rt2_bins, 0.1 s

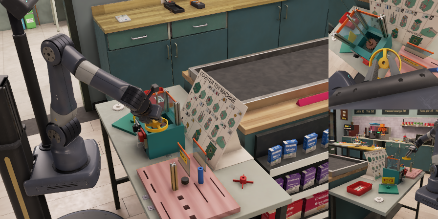R 440 -90 1020, 33 56 -76, 86 -51 0, 29. Base. Camera 376 -1390 1805, 7 87 -50, 99 -12 -7

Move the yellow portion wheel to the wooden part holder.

0 127 118 112 128 128 128 255 128 128 128
